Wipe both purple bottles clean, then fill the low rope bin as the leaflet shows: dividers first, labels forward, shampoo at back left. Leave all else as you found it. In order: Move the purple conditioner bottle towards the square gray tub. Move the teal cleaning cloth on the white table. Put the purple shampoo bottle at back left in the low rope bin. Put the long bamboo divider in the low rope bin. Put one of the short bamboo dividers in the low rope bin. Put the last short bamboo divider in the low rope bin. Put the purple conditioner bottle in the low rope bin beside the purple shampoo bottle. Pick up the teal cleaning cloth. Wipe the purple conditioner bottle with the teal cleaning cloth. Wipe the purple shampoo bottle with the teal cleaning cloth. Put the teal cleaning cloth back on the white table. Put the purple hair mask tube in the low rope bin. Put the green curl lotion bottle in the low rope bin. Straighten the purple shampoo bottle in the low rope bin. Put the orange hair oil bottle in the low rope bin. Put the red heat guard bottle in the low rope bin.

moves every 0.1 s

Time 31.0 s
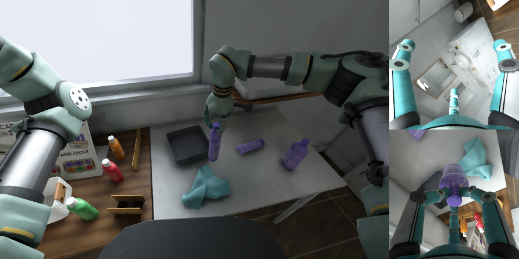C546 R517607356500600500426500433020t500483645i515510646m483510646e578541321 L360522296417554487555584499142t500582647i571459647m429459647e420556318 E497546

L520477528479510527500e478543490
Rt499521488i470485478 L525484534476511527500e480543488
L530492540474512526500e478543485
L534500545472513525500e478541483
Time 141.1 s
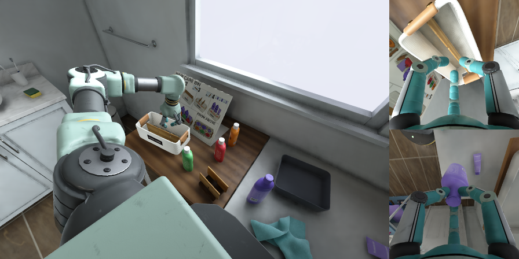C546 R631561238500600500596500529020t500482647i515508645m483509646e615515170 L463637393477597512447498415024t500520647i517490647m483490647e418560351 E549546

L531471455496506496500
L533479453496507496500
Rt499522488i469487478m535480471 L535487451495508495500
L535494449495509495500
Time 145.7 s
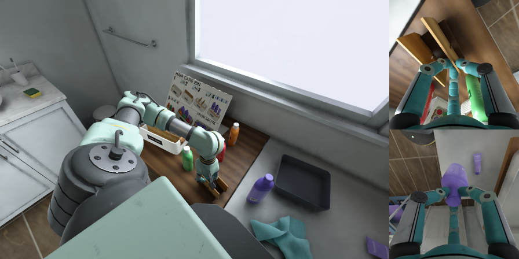C546 R631561238500600500596500529020t500482647i515508645m483509646e615515170 L507661332500600500422500437006t500513647i509495647m492495647e443584356 E549546

Lt500489496i489507494m509506494
Lt500479489i477514484m519512484
Lt500472482i469518473m527517473
L499496499t500474483m527518474
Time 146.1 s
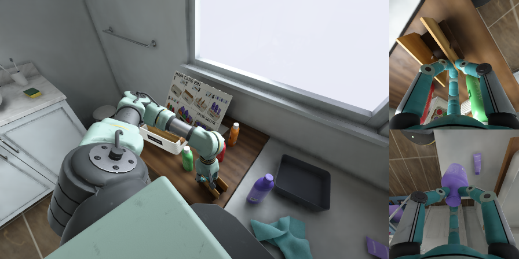C546 R631561238500600500596500529020t500482647i515508645m483509646e615515170 L507661332500600500422500437000t500510646i506496645m495496646e443584356 E549546

L499488499t500475484m528517474
L499478498500499500500i472517475
L499466498
L499465499
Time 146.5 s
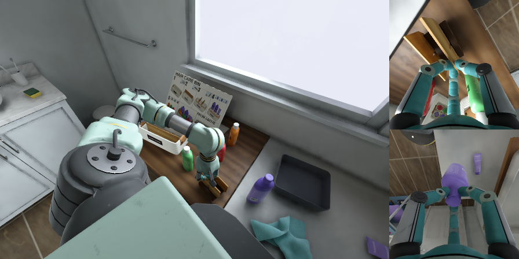C546 R631561238500600500596500529020t500482647i515508645m483509646e615515170 L507655332501600500423500437000t500509646i505496645m495496646e443581357 E549546

L498475500
L498489499500500501500
hold
hold
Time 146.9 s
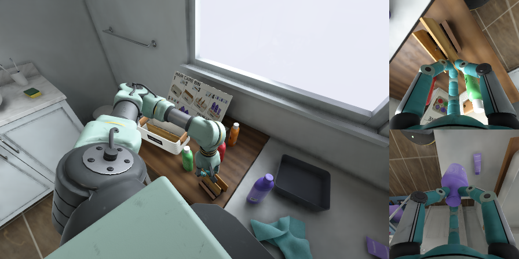C546 R631561238500600500596500529020t500482647i515508645m483509646e615515170 L507649332500600500423500437000t500509646i505496645m495496646e443577358 E549546

hold
L493480508500492500500
L486461516500484500500
L481447522500478500500
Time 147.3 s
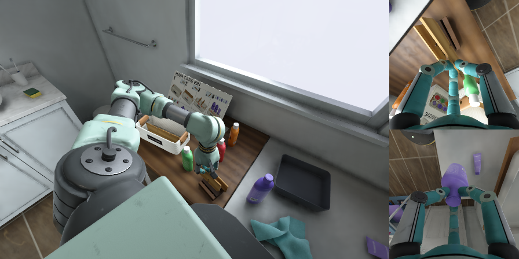C546 R631561238500600500596500529020t500482647i515508645m483509646e614515170 L505643335500600500428500430000t500509646i505496645m495496646e439573358 E549546

L480446522500477500500
L479448524500476500500
L478453525500474500500
L476459528500471500500
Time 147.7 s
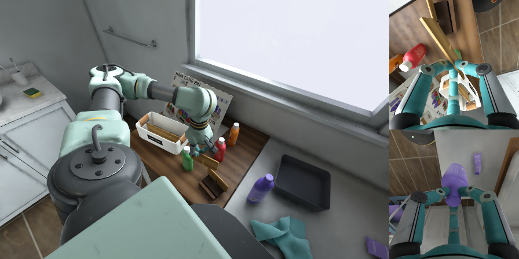C546 R631560238500600500596500529020t500482647i515508645m483509646e615515170 L498625343500600500452500412000t500509646i505496645m495496646e429561357 E549546

L474466531500469500500
L472472534500467500500
L470479536500465500500
L467486539500462500500
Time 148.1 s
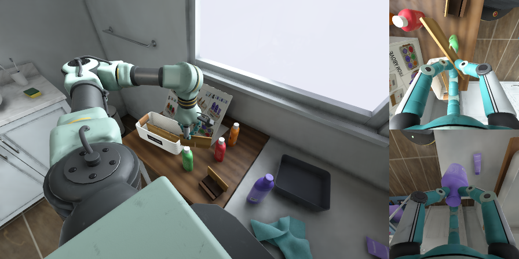C546 R631561238500600500596500529020t500482647i515508645m483509646e615515170 L488614355501600500491500400000t500509646i505496645m495496646e417555352 E549546

L466493541500460501500
L465499542500459501500
L465505542500460500500
L465510542501462500500
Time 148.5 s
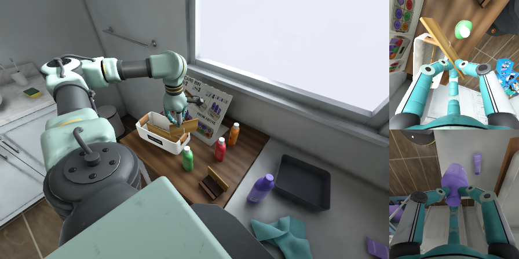C546 R631561238500600500596500529020t500482647i515508645m483509646e615515170 L476614371501600499540499408000t500509646i505496645m495496646e409553347 E549546

L466515540501465500500
L467521539501468500500
L467526538500470500500
L469531537500473500500
